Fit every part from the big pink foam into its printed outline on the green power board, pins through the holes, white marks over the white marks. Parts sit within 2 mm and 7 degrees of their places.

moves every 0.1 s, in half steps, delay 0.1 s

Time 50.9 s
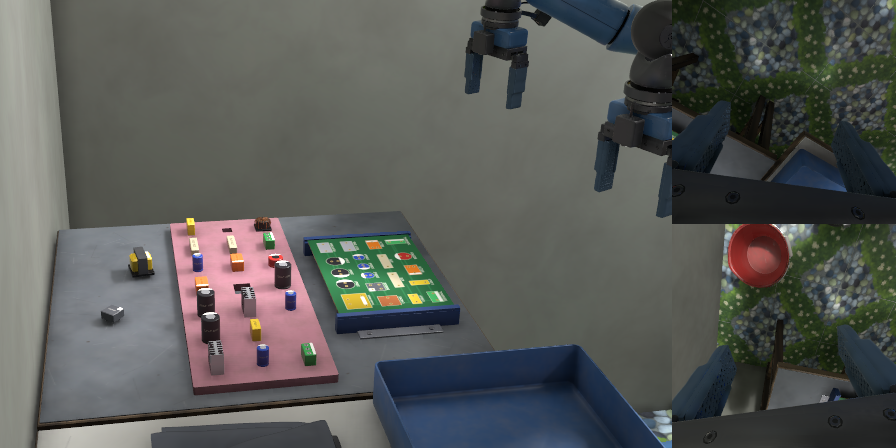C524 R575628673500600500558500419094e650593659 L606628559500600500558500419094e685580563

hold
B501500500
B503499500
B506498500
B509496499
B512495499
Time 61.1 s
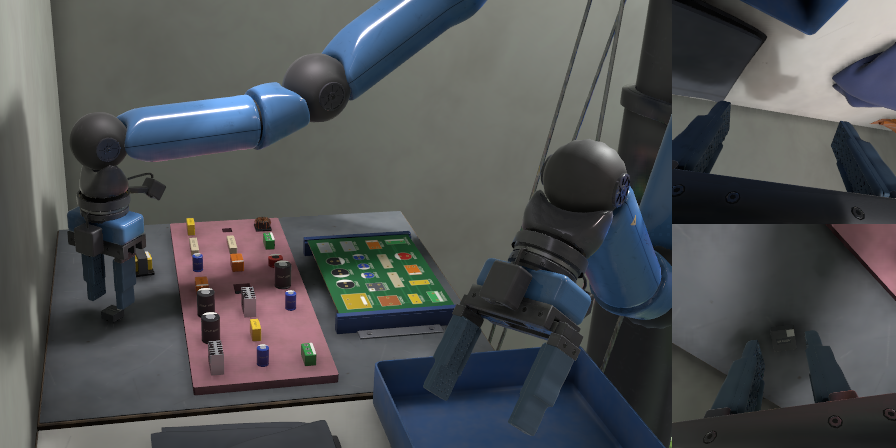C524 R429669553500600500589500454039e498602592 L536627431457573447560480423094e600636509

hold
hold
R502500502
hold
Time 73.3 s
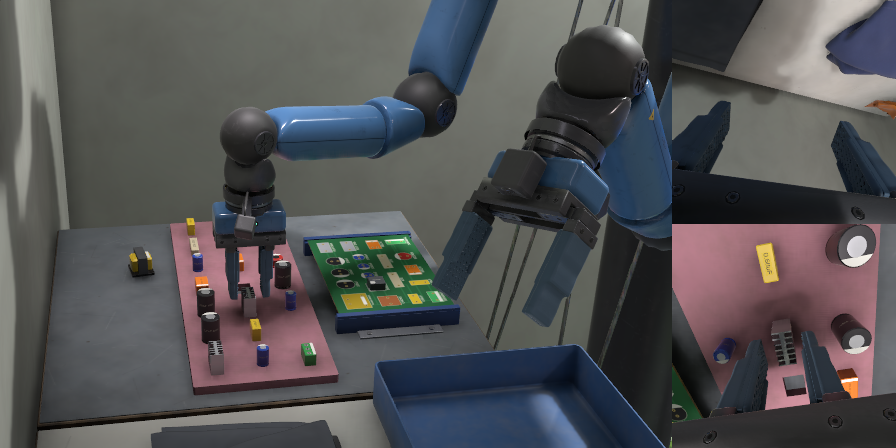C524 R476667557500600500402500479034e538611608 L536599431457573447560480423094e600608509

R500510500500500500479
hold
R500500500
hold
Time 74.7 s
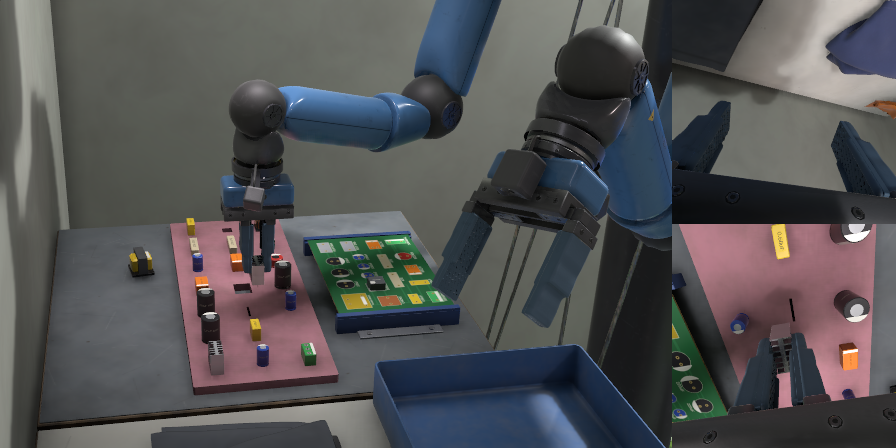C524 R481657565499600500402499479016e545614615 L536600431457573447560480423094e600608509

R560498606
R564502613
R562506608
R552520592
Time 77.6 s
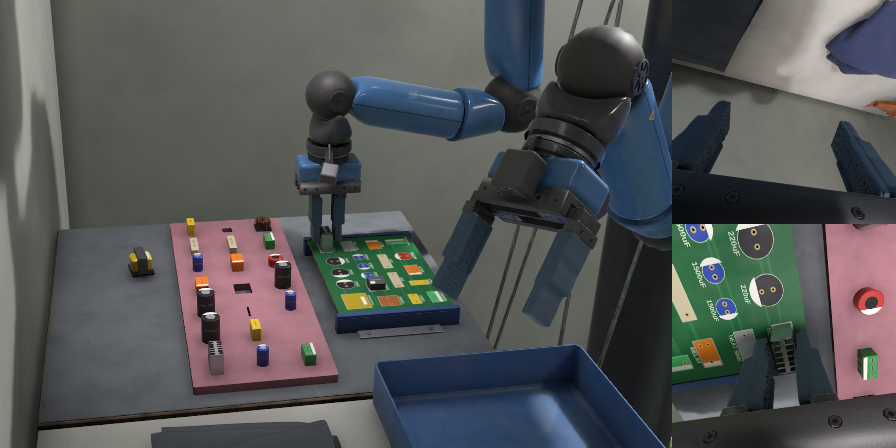C524 R503665604500600500402500480023e576617634 L536599431457573447560480423094e600608509

R498484500
R500476502
R500474500
R494480502500500500506
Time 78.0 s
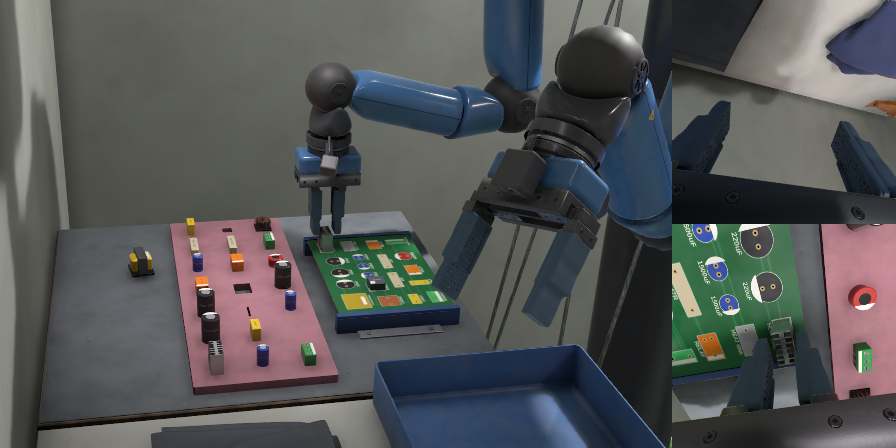C524 R502661604500600500402500480023e576617634 L536599431457573447560480423094e600608509

R484490505
R467498513
R445500518
R423500525
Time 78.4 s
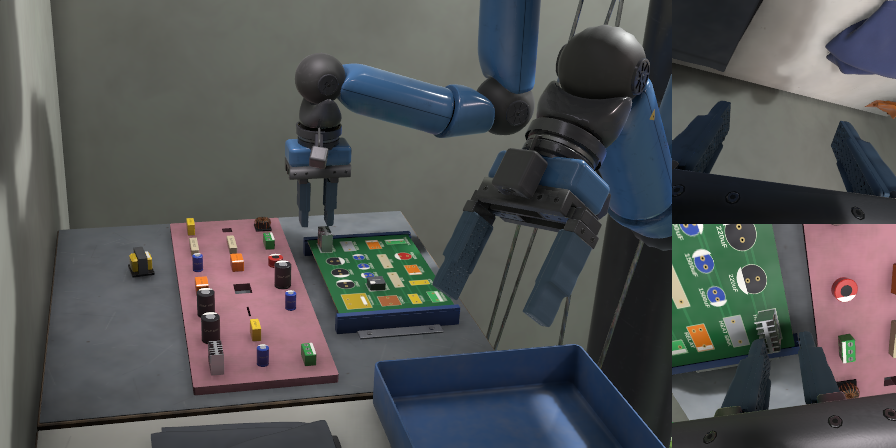C524 R495660607500600500402500480029e570617631 L536599431457573447560480423094e600608509

R405500532
R393500536
R386500538
R388500538
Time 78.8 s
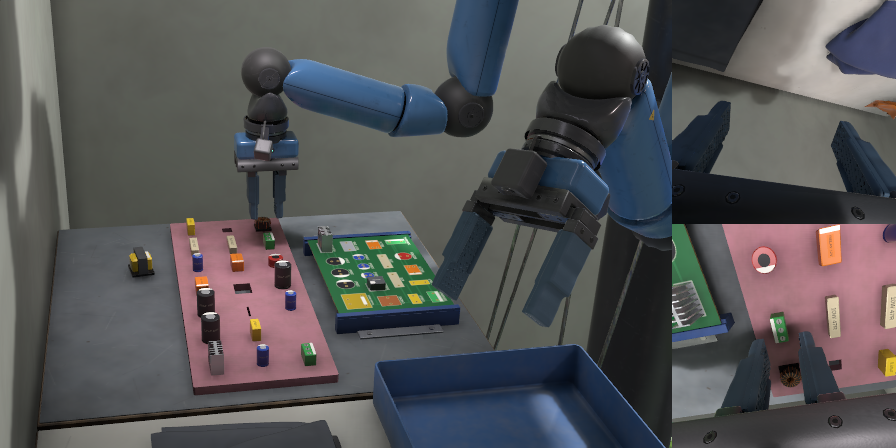C524 R472660614500600500402500480029e550616627 L536599431457573447560480423094e600608509

R395500536
R407508530
R425520523
R447524516
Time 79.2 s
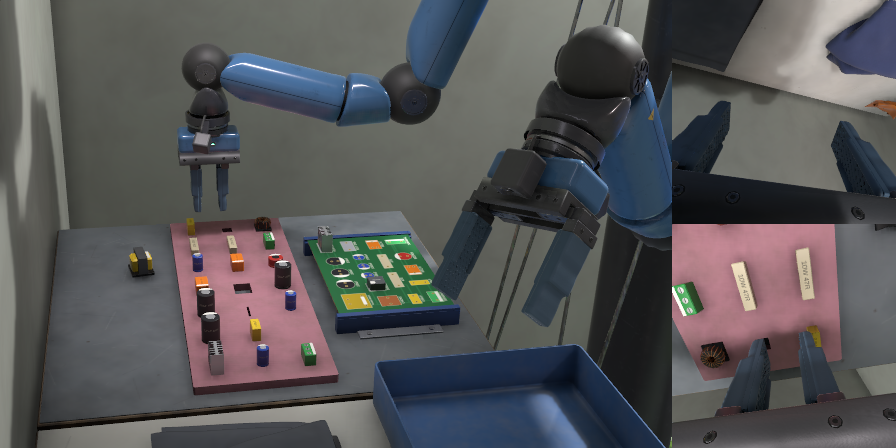C524 R451662621500600500402500480029e531611627 L536599431457573447560480423094e600608509

R470520509
R488514506
R498506502
R500500500
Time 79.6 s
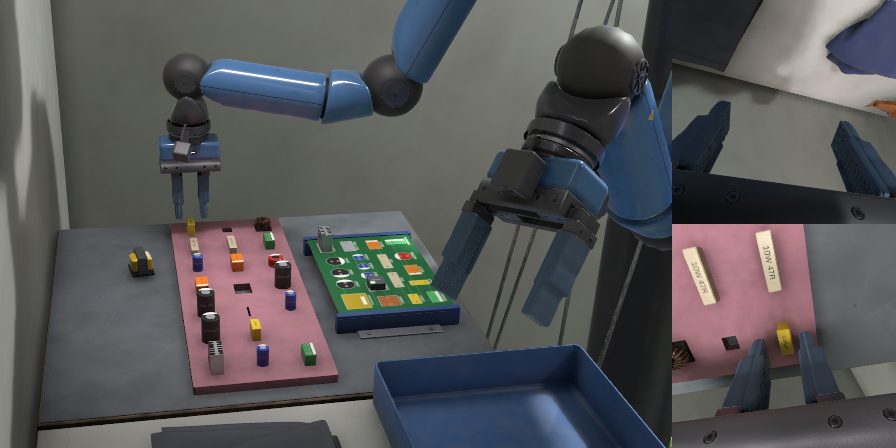C524 R447666623500600500402500480029e527609627 L536599431457573447560480423094e600608509

hold
hold
R500508500500498500500
R498516500
R498520500
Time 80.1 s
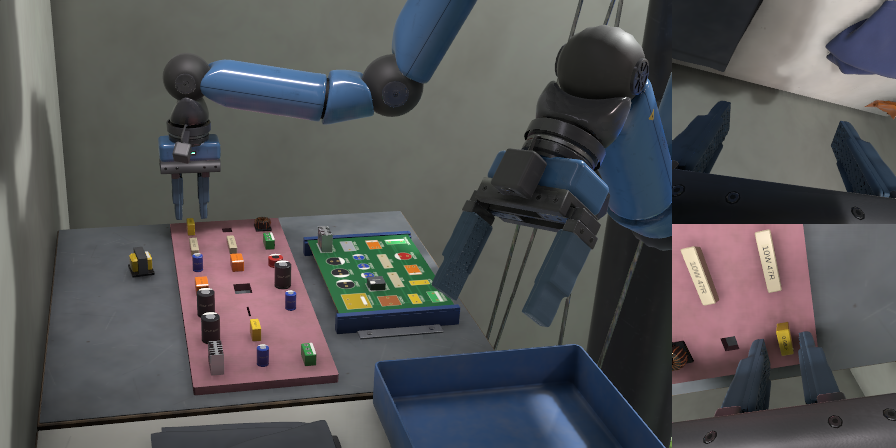C524 R447667623500600500402500479029e527609627 L536599431457573447560480423094e600608509

R500522500
R500516500
R500508500500500500480
R500504500
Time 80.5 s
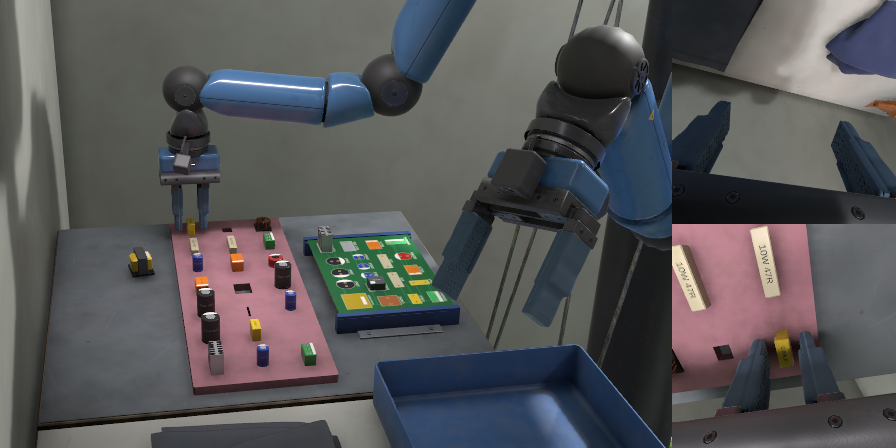C524 R447671623500600500402500479029e527609627 L536599431457573447560480423094e600608509

hold
hold
hold
hold
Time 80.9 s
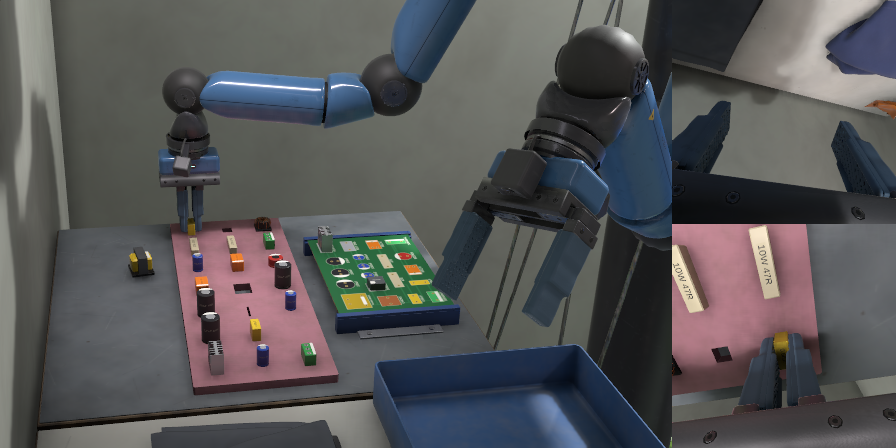C524 R447671622500600500402500479011e527609627 L536599431457573447560480423094e600608509

R500496500
R500488500500500500497
R502476498500498500500
R512456494500494500500
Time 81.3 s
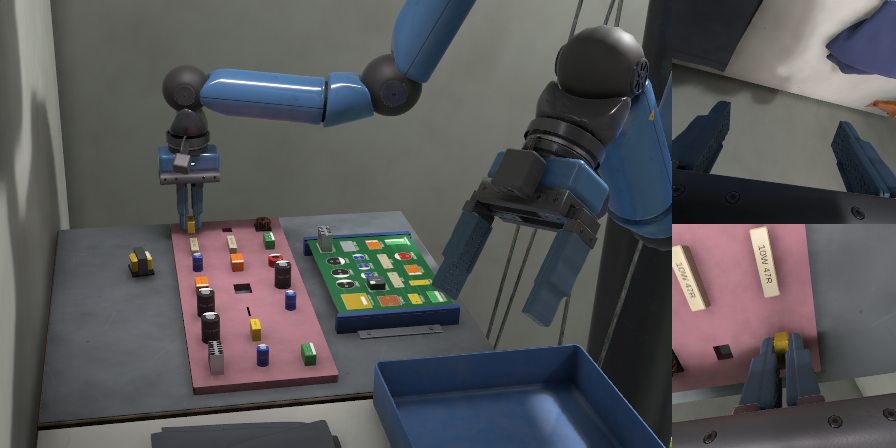C524 R447669622500600500402500478011e527609627 L536599431457573447560480423094e600608509

R524440489500490500500
R543446480500480500500
R563460468500468498500
R586478457500458498500
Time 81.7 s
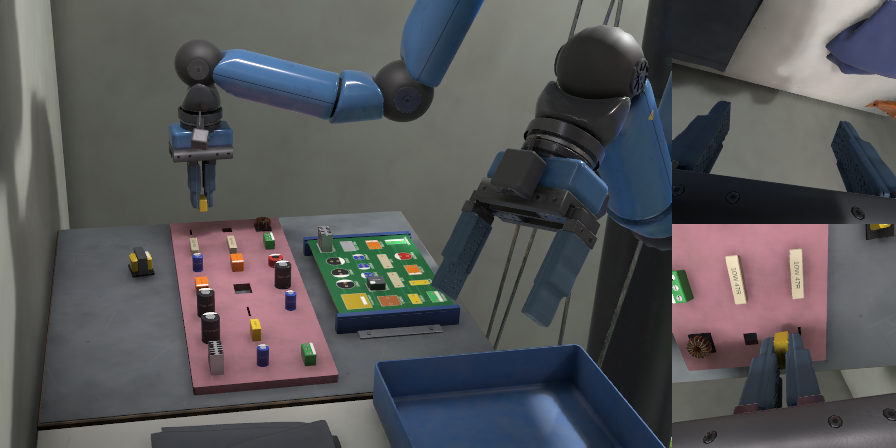C524 R456657618500600500407500463011e534612626 L536599431457573447560480423094e600608509

R600494450500450500500
R608500446500446500500
R612500444500446498500
R612502444500446498500
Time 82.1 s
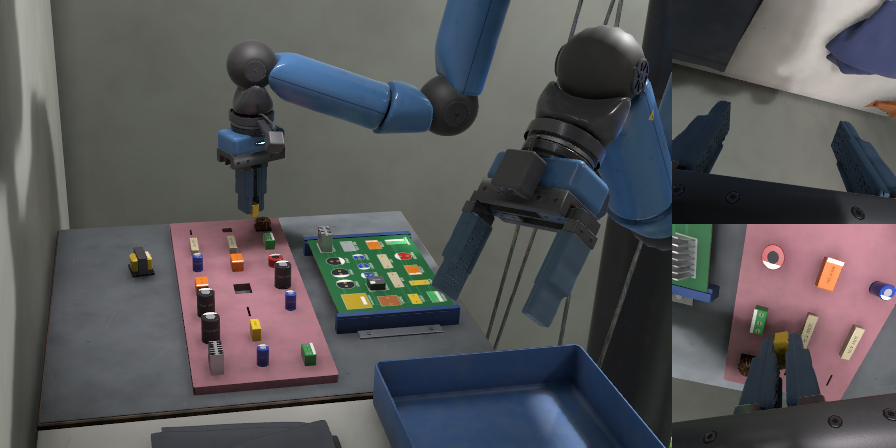C524 R479656606499600500428500431011e554617626 L536599431457573447560480423094e600608509

R610502444498446498500
R612502444498444498500
R612502444500444498500
R612500444500444498500
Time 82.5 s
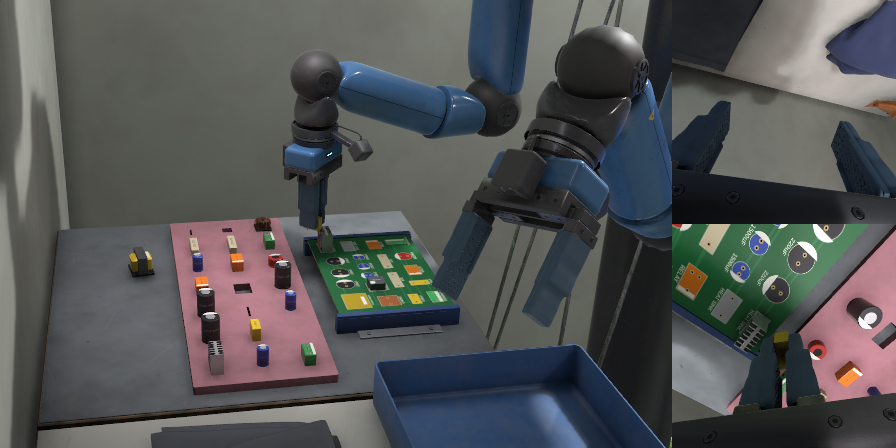C524 R503656594500600500463500407011e571617633 L536599431457573447560480423094e600608509

R610502444498446498500
R608508446498448500500
R602516450498450500500
R588530457500456498500
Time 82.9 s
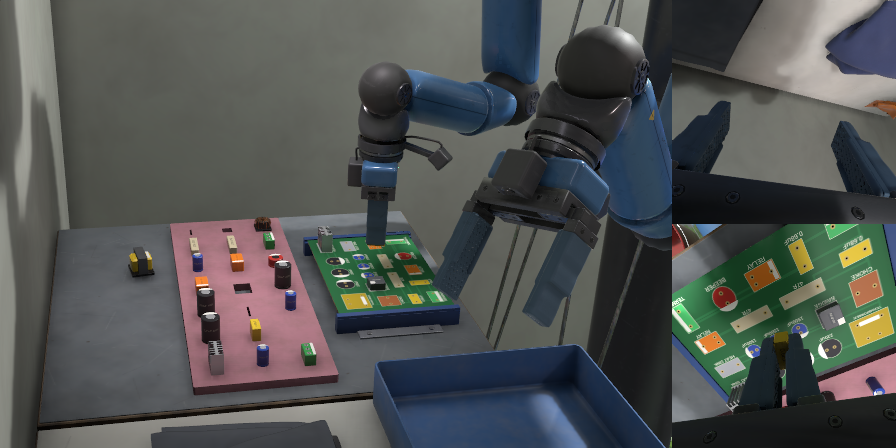C524 R527658582499600500502500400011e576616643 L536599431457573447560480423094e600608509

R569540465500466498500
R547534476498478498500
R527524487498486498500
R512512494
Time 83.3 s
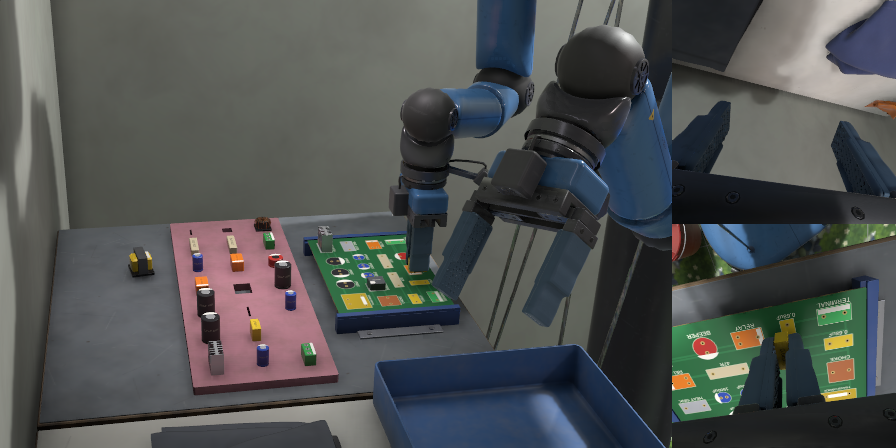C524 R538665577500600500521500402011e574615648 L536599431457573447560480423094e600608509

R504504498
hold
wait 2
R498502498
R496502496
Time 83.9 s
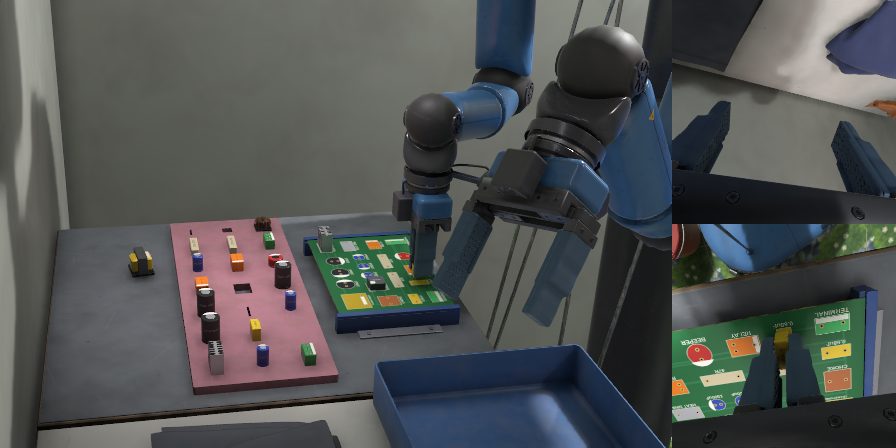C524 R538665577500600500521500402011e574615648 L536599431457573447560480423094e600608509

R498506496
R500510498
R500510500
R500508502
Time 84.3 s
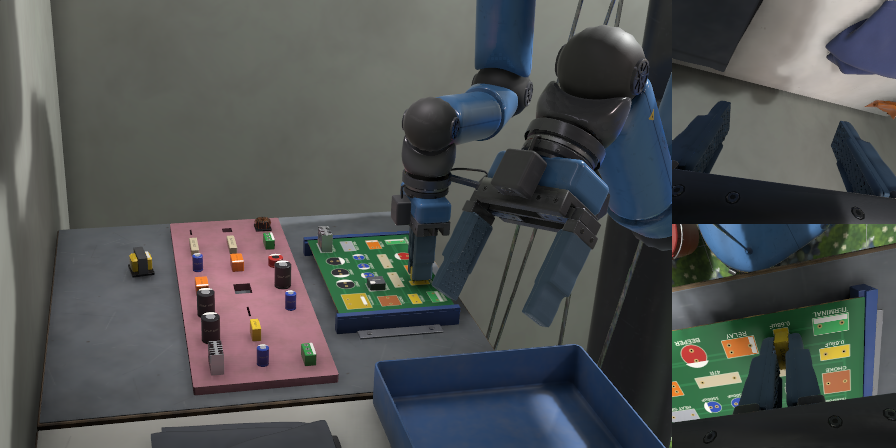C524 R538667576500600500521500402011e574615647 L536599431457573447560480423094e600608509

hold
R500502500
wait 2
R500500500500500500506
hold
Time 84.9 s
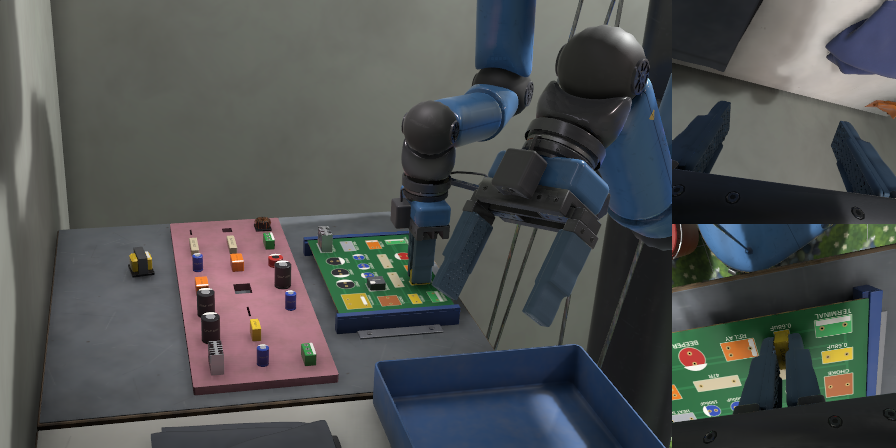C524 R538668576500600500521500402011e574615647 L536599431457573447560480423094e600608509

hold
hold
R500494500
R500482500
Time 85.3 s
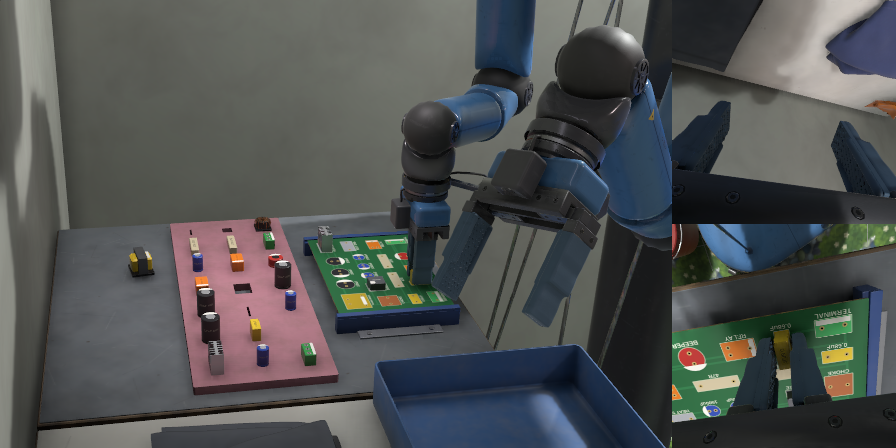C524 R538668576500600500521500402017e574615647 L536599431457573447560480423094e600608509

R500470500
R498462500
R488468504500500500540
R472482511500500500540
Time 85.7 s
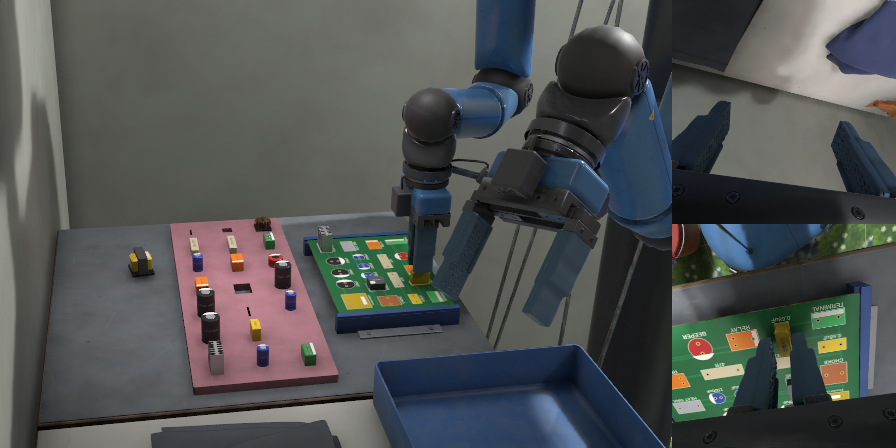C524 R537661576500600499521499402017e574615646 L536599431457573447560480423094e600608509

R449494518502500500540
R425498523502500500540
R407500530500500500535
R393500536
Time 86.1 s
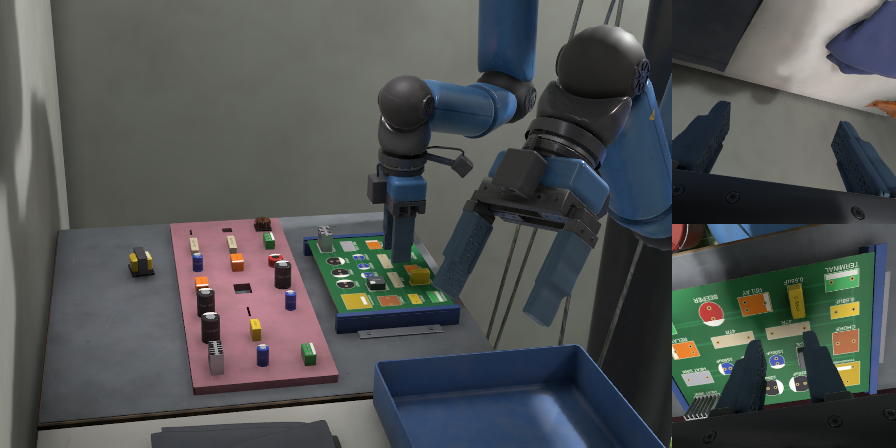C524 R524660581500600500521500402050e574616639 L536599431457573447560480423094e600608509

R384500538
R380500539
R382500539
R382500539
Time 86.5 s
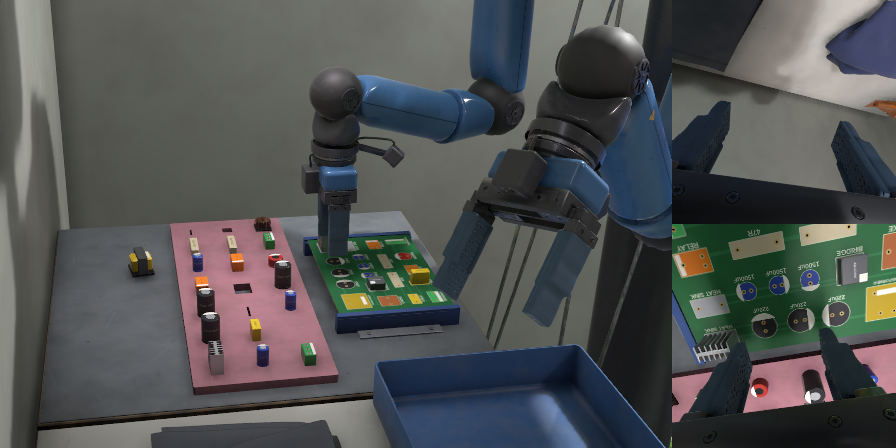C524 R499660589501600499521499402063e563617628 L536599431457573447560480423094e600608509

R380500539
R380500539
R384502538
R389506536
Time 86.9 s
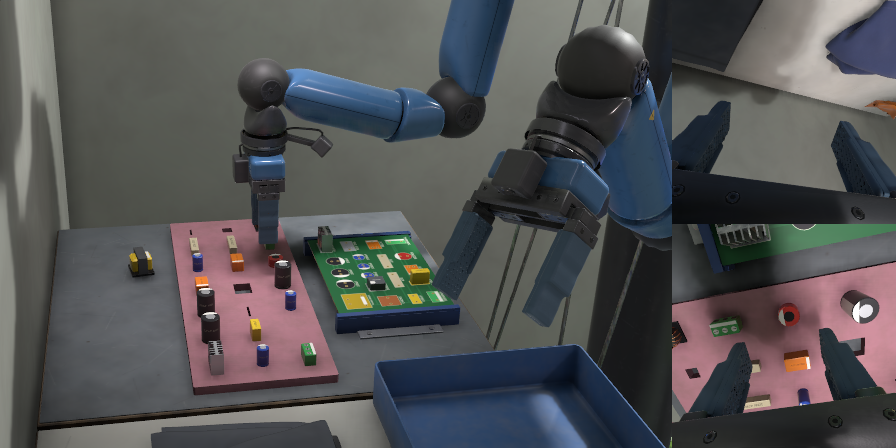C524 R473660598501600500521499402063e544615623 L536599431457573447560480423094e600608509

R403516532
R423528525
R447532516
R470526509
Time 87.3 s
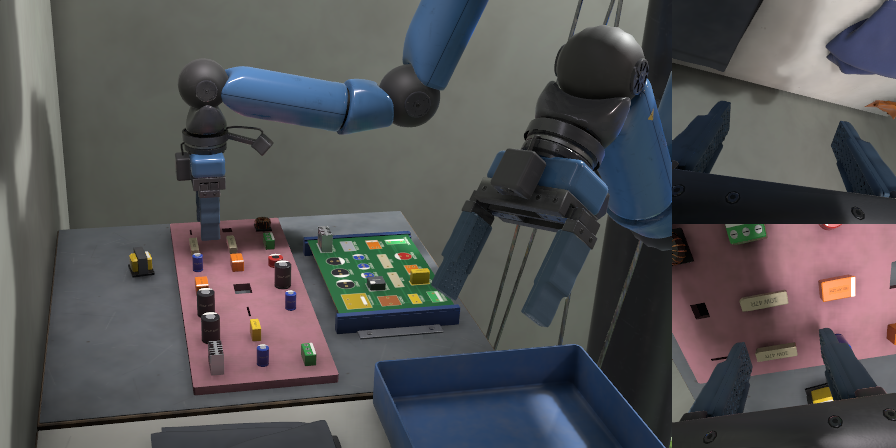C524 R453665604501600500521500402063e530610622 L536599431457573447560480423094e600608509

R488516504
R498506500
hold
hold
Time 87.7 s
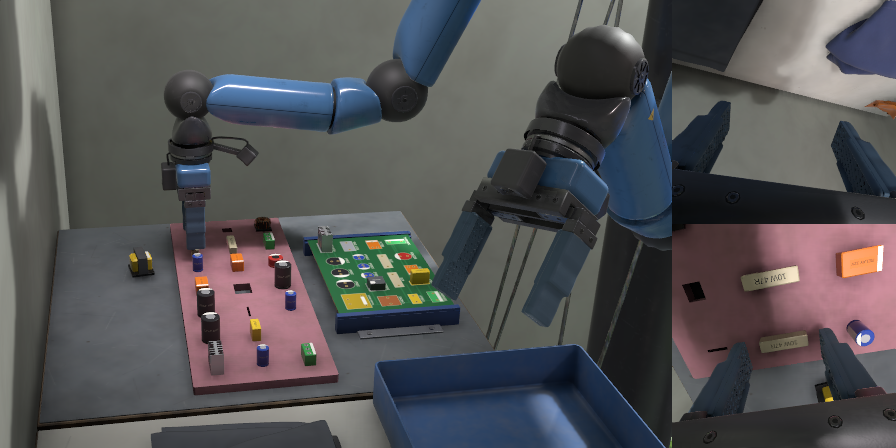C524 R450668605500600500521500402063e529609622 L536599431457573447560480423094e600608509

R500506500
R498512500
R498516500
R500516500
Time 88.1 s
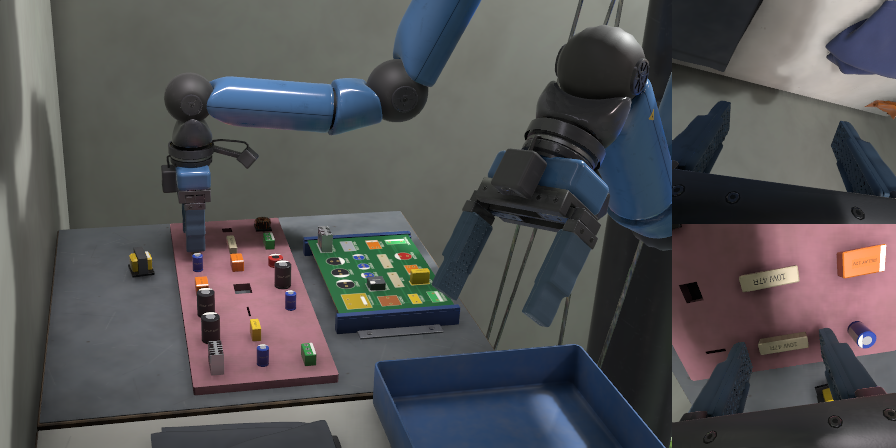C524 R450670605500600500521500402063e528609622 L536599431457573447560480423094e600608509

R500512500
R500508500500500500479
hold
hold
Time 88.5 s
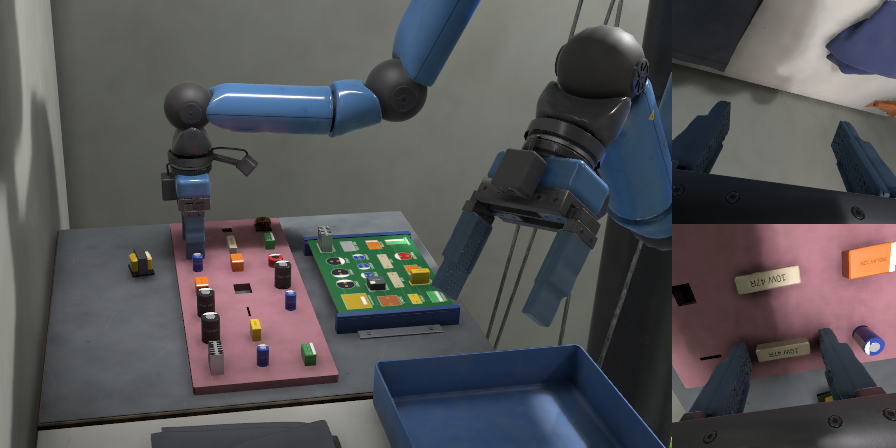C524 R450672605500600500521500402063e528609621 L536599431457573447560480423094e600608509

hold
hold
R502500500500500500495
R502498500
R500488500
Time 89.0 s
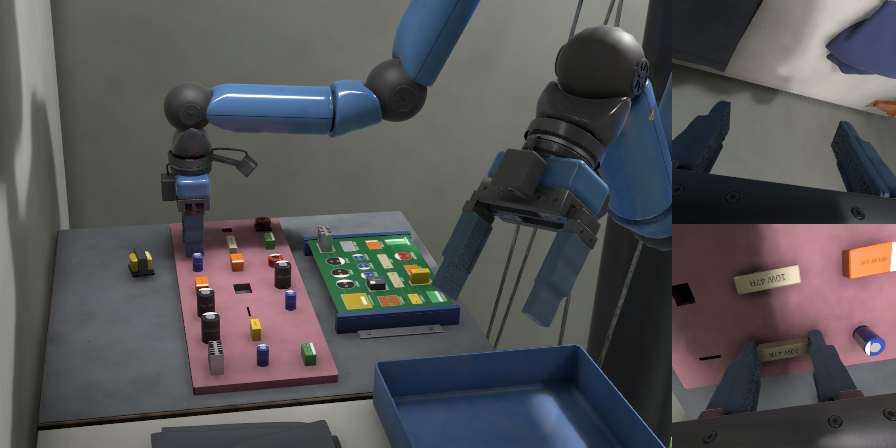C524 R450672605500600500521500402045e528609621 L536599431457573447560480423094e600608509

R502474500
R512456496
R528446491
R551456482
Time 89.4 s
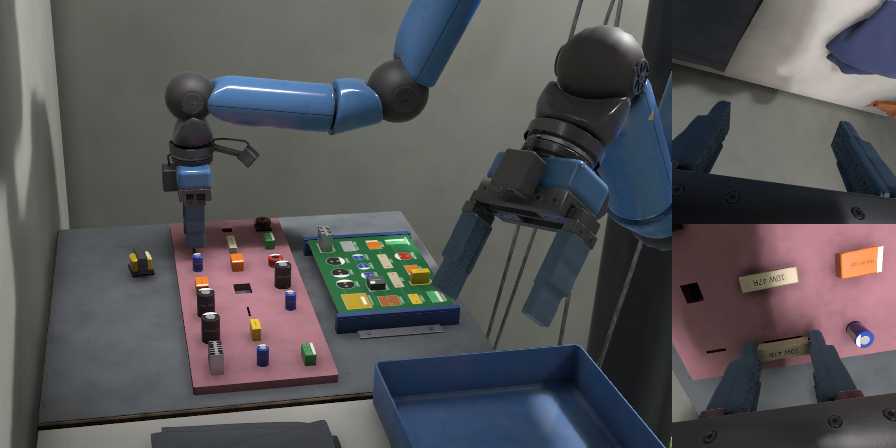C524 R452665604500600500521500402045e531611622 L536599431457573447560480423094e600608509

R573474475
R597490468
R614498462
R620500459
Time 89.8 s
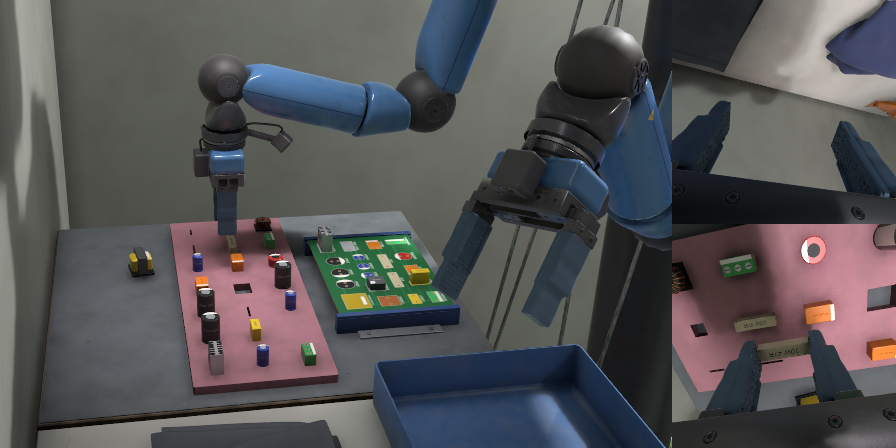C524 R470660598500600500521500402045e548616623 L536600431457573447560480423094e600608509

R622500459
R622502459
R622502459
R622502459
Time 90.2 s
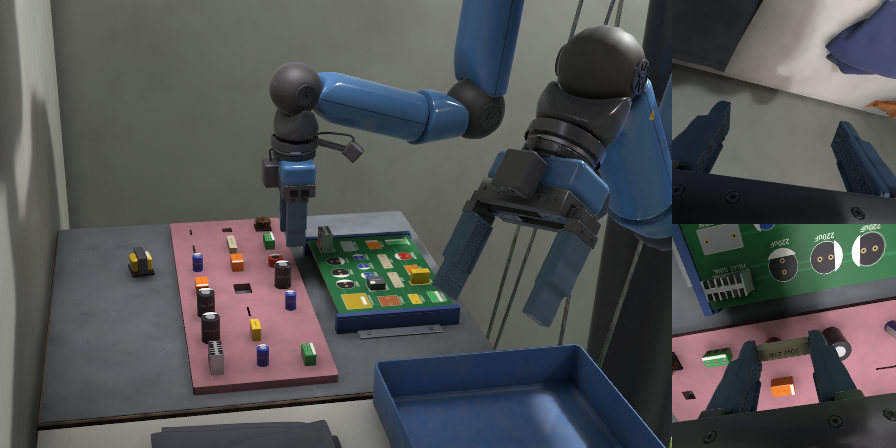C524 R500660588499600500521501402045e566617630 L536599431457573447560480423094e600608509

R618502459
R606500462
R589500469
R565504479
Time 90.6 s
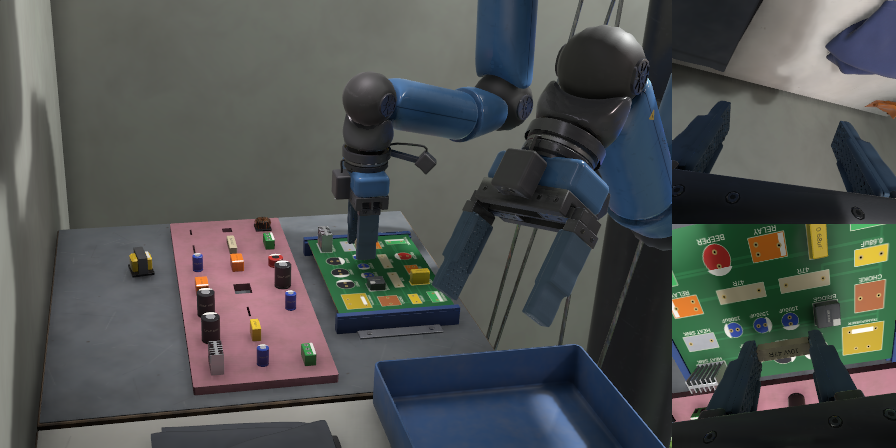C524 R521660581499600500521501402045e574616640 L536599431457573447560480423094e600608509

R543508486
R522516491
R508526496
R502528498
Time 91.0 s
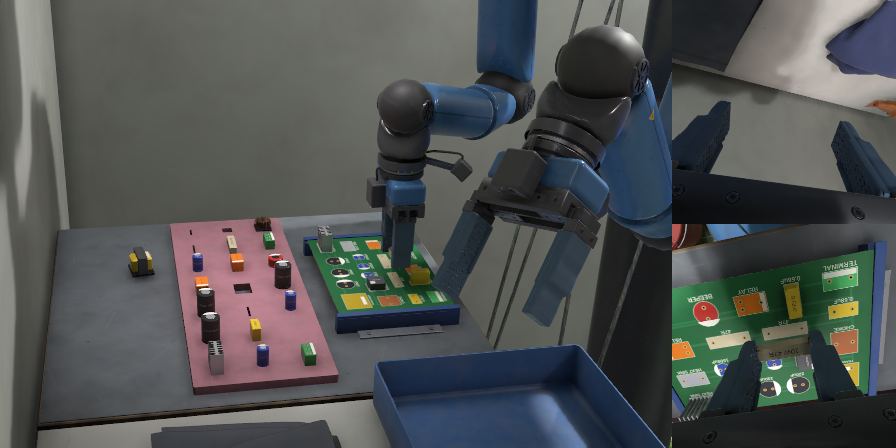C524 R529662578500600500521500402045e574616643 L536599431457573447560480423094e600608509

R500522500
hold
R500502500
hold
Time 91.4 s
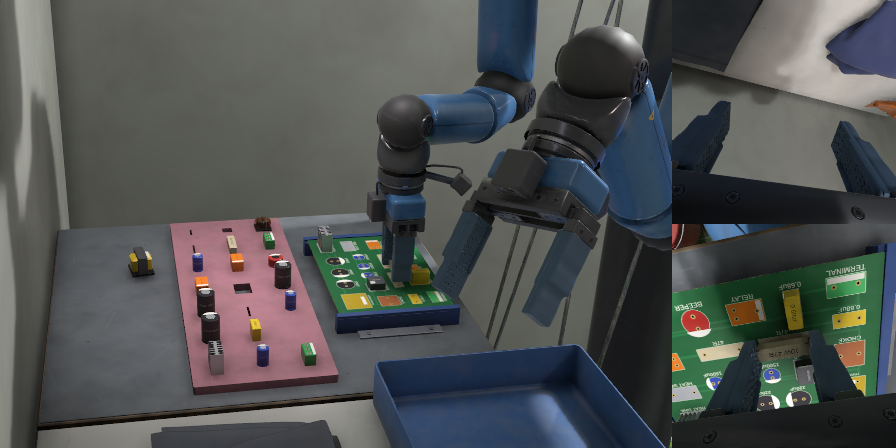C524 R529666578500600500521500402045e574616643 L536599431457573447560480423094e600608509

hold
R500500500
R498502500
R498504500
R500506500
R500508502
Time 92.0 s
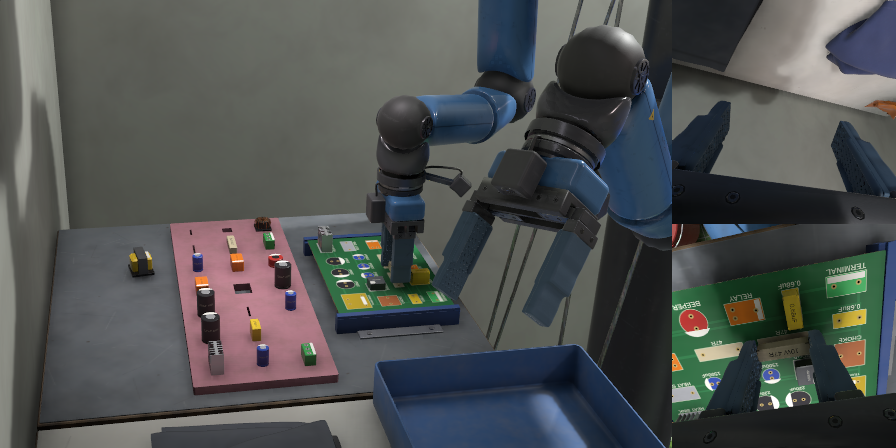C524 R529667578500600500521500402045e574616643 L536599431457573447560480423094e600608509

R500510502
R500508500
hold
hold
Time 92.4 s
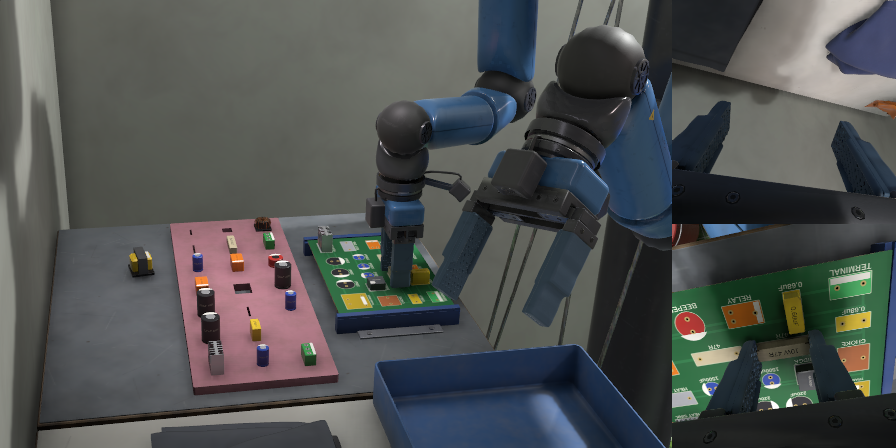C524 R529669578500600500521500402045e575616643 L536599431457573447560480423094e600608509

R500500500500500500510
R500500500500500500507
hold
hold
R500494500
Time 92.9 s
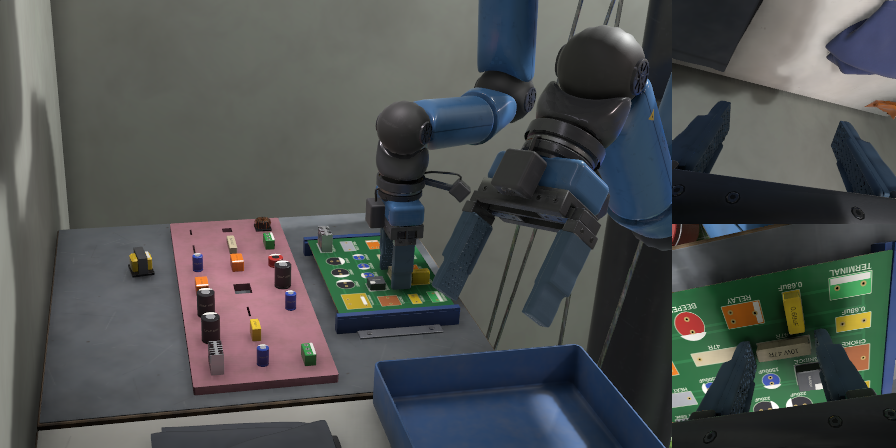C524 R529669578500600500521500402055e575616643 L536599431457573447560480423094e600608509

R500480500
R500472500
R500470500
R490478496500496500481
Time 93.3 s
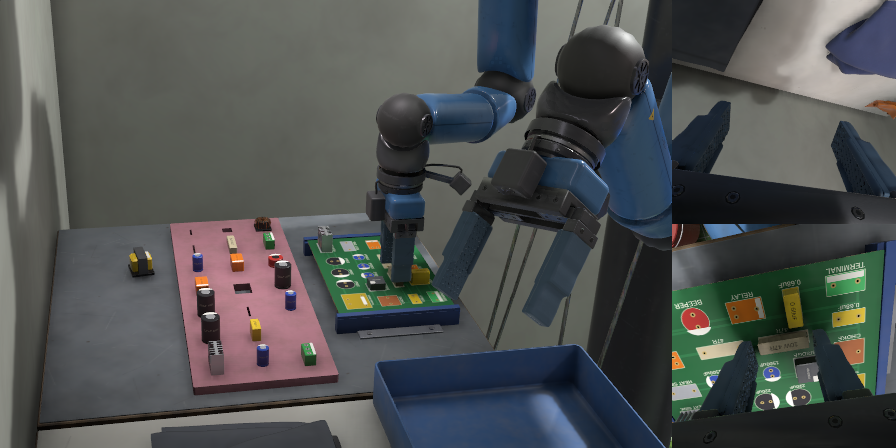C524 R529664578500600500521500402052e574616643 L536599431457573447560480423094e600608509

R474490487500490500500
R451498476500480500500
R425500465500470500500
R406500456500464500500
